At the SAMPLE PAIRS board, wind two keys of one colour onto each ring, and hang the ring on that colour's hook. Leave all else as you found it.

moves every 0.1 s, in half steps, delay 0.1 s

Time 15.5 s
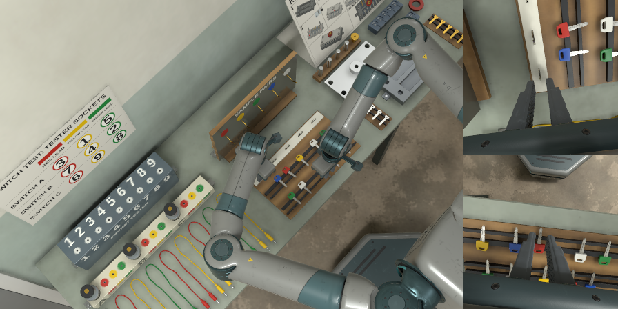C568 R538941407500600500428500430020e588833463 L481940405500600500570500429020e464857324

L503518499
hold
R501506498
hold
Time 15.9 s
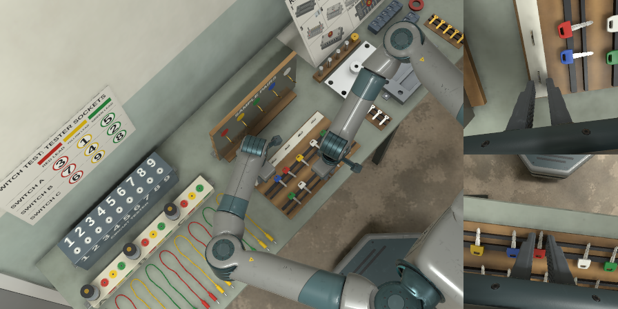C568 R538945407500600500429500430020e587835463 L481945405500600500571500429020e464860324

hold
L500498500
L497496501
hold
hold
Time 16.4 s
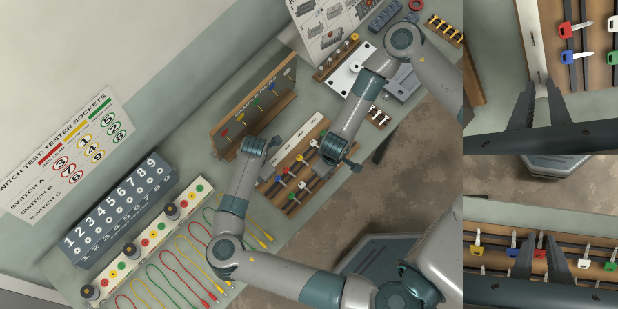C568 R538945407500600500429500430020e587835463 L481945406500600500571500429020e464860324

hold
hold
R501504498500500500480 L501498498500500500480
hold
hold
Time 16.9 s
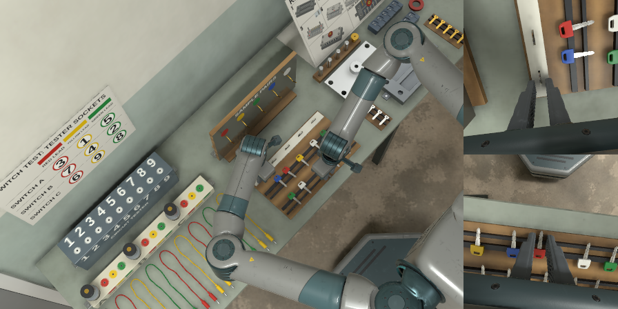C568 R538945407500600500429500430007e587835463 L481945406500600500571500429003e464860324

R503502499
hold
hold
R503482499 L501488498
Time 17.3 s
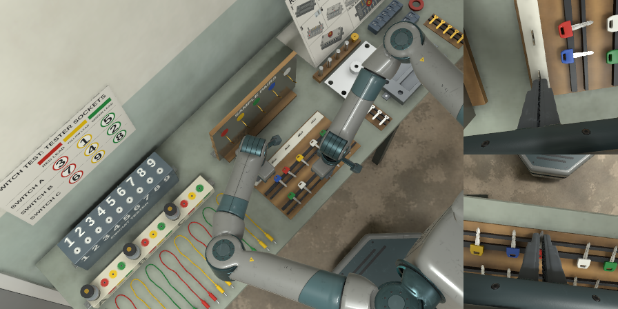C568 R538945407500600500429500430006e587835463 L481944406500600500571500429001e464860324

R503458499497500501500 L501474498e498482503
R500418500492506502500 L500448500e494466501
R500390500480514501500 L503422499
R496376502462526499500 L510392500
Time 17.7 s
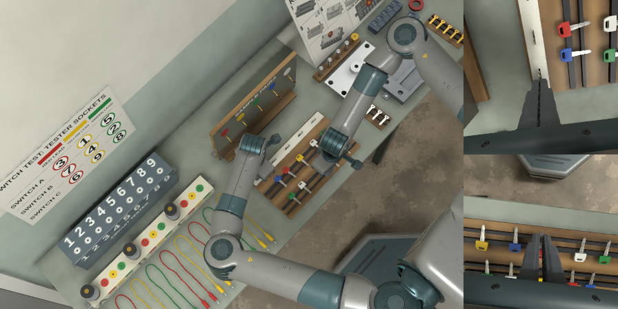C568 R538935407499600496427497432006e591829465 L480938406500600500571500429001e463855324

R495378504445538499500 L520368499
R490388508432546500500 L532352500
R487396508427550501500 L543346500e498416511
R483402510425552500500 L553344500
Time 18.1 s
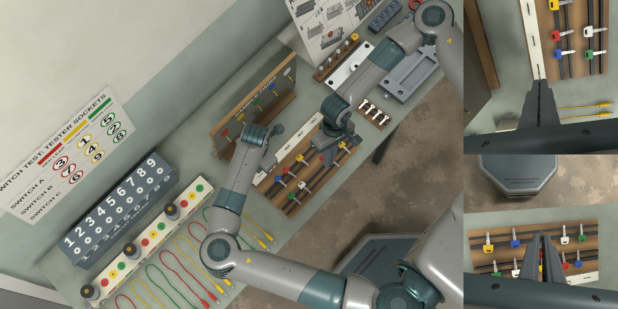C568 R537918408496595470415481451006e604828472 L483919406500600500571500429001e462847323

R480404511425552500500 L562344498
R478402511425552500500 L565346496
R475398512425552500500 L567350497
R469390513425552500500 L563360497
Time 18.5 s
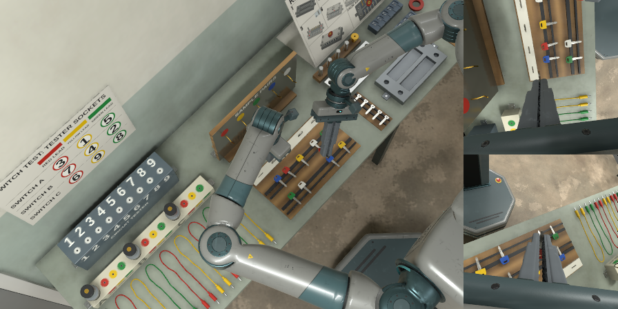C568 R533902410482575437406468488006e623836479 L493894405500600500571500429001e463833325

R463384516425554500500 L557374498e520426528
R457376514425554500500 L546402497
R449368514426556498500 L533428498
R442360514425556497500 L518458498
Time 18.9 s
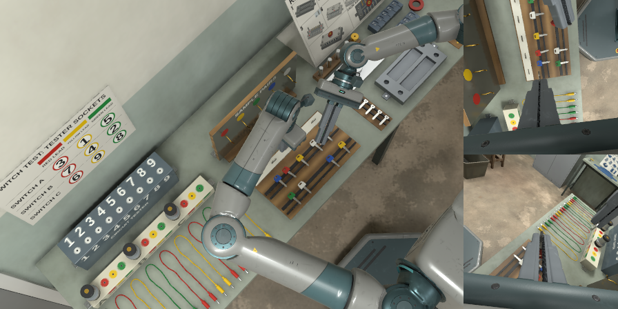C568 R528883412460545420409471530006e637845481 L502874405500600500571500429001e465820329

R433356513426556498500
R427368501431550499500
R426392488438542502500
R435432475455528506500
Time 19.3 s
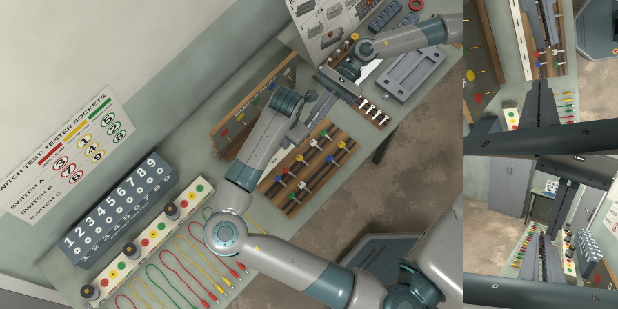C568 R517861414436514424423491563006e644851481 L503870406500600500571500429001e467817330

R448470470471516507500 L501500496
R469494474
hold
R497500493499500502500
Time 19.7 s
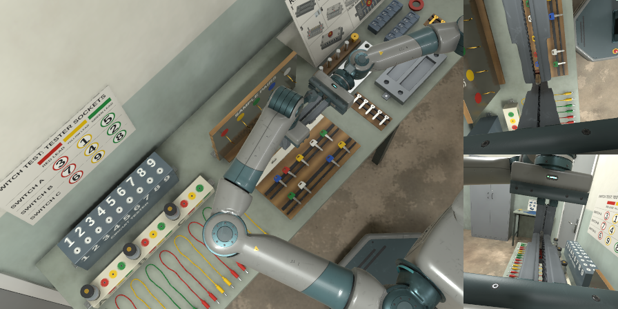C568 R509856410429500429429500571006e639858479 L503871405500600500571500429001e466817330

hold
hold
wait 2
R501498496
R499498494 L501498496
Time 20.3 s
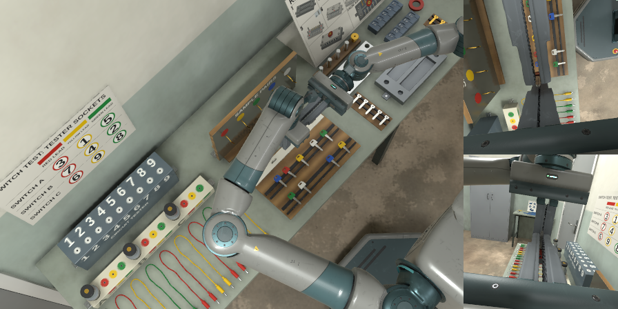C568 R508856410429500429429500571006e639859479 L503871405500600500571500429001e466817330

hold
R499500494
hold
hold
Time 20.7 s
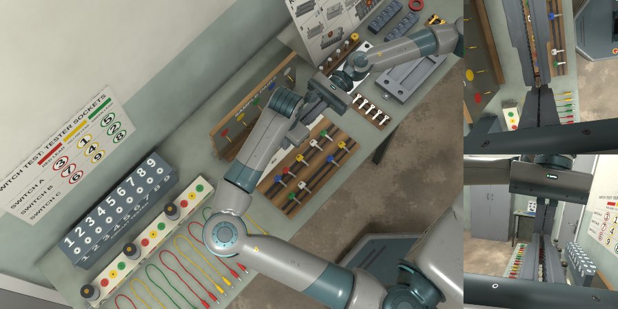C568 R508856410429500429429500571006e638859479 L503870405500600500571500429001e466817330

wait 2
R495500489
R487504484
R485506480
R487510484 L499500497
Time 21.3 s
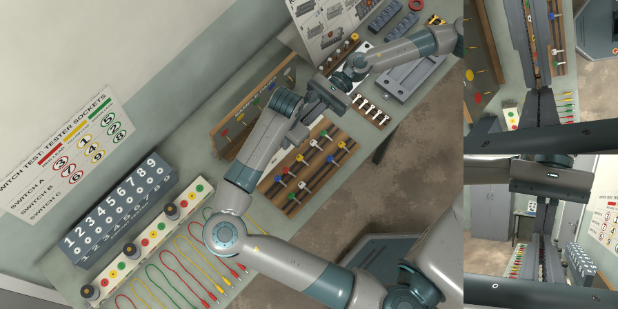C568 R507856409430500429429500570006e637859479 L503870405500600500571500429001e466817330

R492512490
R499516494
R502516497
R502516497
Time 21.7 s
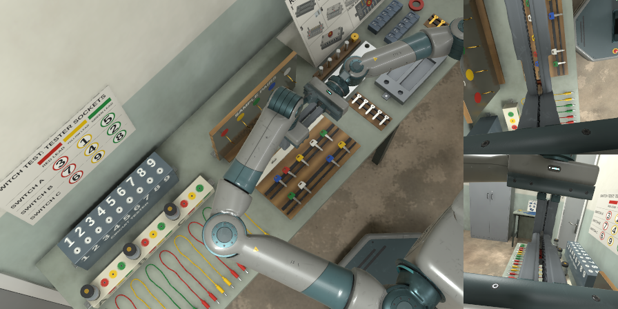C568 R505859407429500429429500571006e635862478 L503871405500600500571500429001e466818330

R501514498 L501496498
R499512497
hold
hold
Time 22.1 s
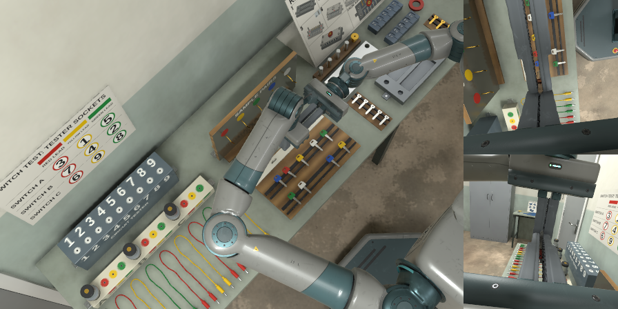C568 R506860407430499429429499570006e635863478 L503872405500600499571499429001e466818330

hold
R501508498
R501510498
hold
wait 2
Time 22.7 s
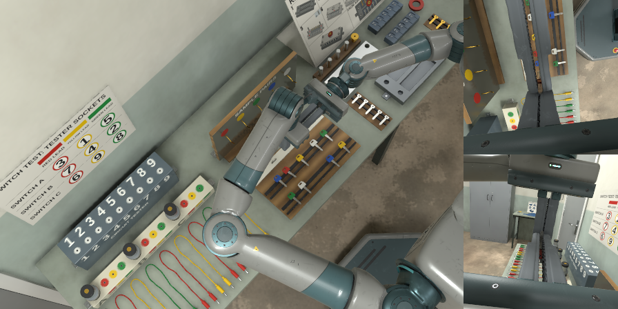C568 R506860407430498429429499570006e635864478 L503872405500600499571500429001e466818330

R501498496
R501488496
R501486498
R503490499
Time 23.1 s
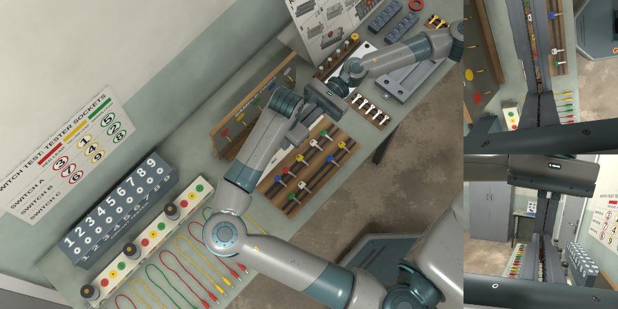C568 R506859407429499429429499571006e635863478 L503871405500600499571500429001e466818330

R504500501
R503506499
R503510499
R502510497
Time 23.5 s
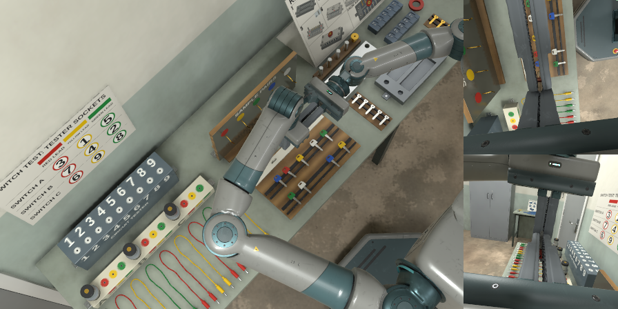C568 R506859408429500429429500571006e635861478 L503870405500600500571500429001e466817330

R502510497
hold
R501504498
hold
